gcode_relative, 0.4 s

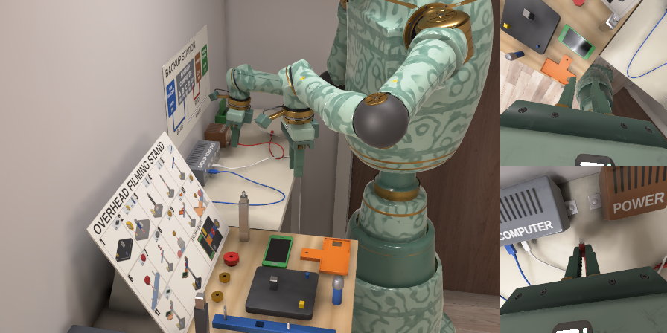R 402 -314 49, 12 -4 -99, -38 -93 0, 9. L 338 177 207, 0 0 -100, 0 -100 0, 28. Base. Camera 656 1329 846, -16 -87 -47, -98 19 -1

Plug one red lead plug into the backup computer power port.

T1 G91 G1 X9.3 Y20.5 Z-1.6 A0.0 B0.0 C0.0 S0.0
